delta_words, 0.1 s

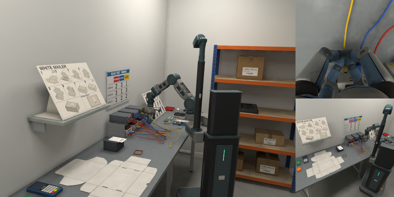R 34 687 2263, -4 100 2, -94 -3 -34, 0, tips 0 -7 156, 9 0 157, 0 7 157, -9 0 157. Base. Camera 731, 1 20 98, 100 -3 0

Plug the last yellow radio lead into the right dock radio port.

R left 2 down 3 tipaway 0t500536471i451500449m500450447r549500449 B500500500
